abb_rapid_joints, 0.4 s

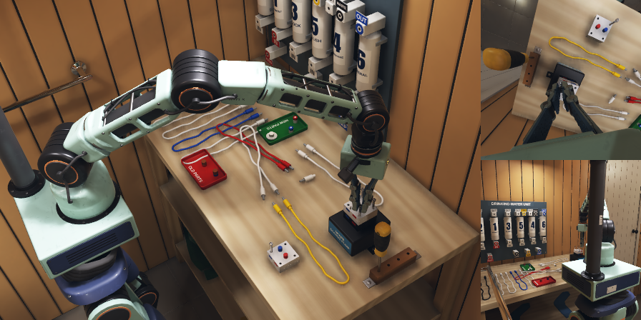R joints 38 52 13 65 -11 64 -61, 574 -323 1007, 0 1 -100, -59 81 0, 7. Torso joints 444. Base. Camera -32 -977 2037, 31 64 -70, 86 -50 -9
MoveAbsJ [37.6,52.4,12.8,64.8,-10.8,63.9,-61.3], vmax, fine, tool0;
g_MoveTo 7.3;
Set_torso [443.7];
Set_base [0.0,0.0,0.0];

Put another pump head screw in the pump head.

MoveAbsJ [37.9,50.1,13.0,65.0,-10.4,66.1,-61.5], vmax, fine, tool0;
g_MoveTo 0.0;
Set_base [0.0,-0.1,0.0];
